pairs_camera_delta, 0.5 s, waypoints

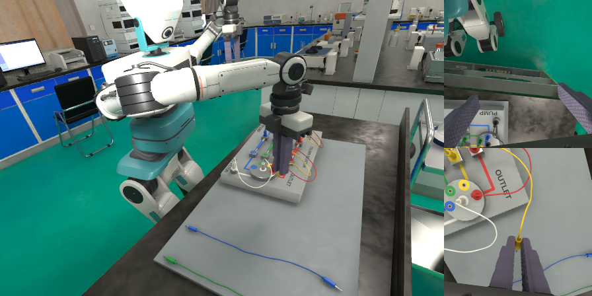R 158 54 635, 7 86 51, 52 40 -75, 11. L 54 -390 1103, 8 85 52, 31 -52 80, 128. Base. Camera 558, -8 -85 -52

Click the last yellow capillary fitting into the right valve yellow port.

R: position x=-10 y=-59 z=+51 rotation rx=+9.6 ry=+42.8 rz=-4.4 grip=-11 | L: position x=+0 y=+0 z=+0 rotation rx=+0.0 ry=+0.0 rz=+0.0
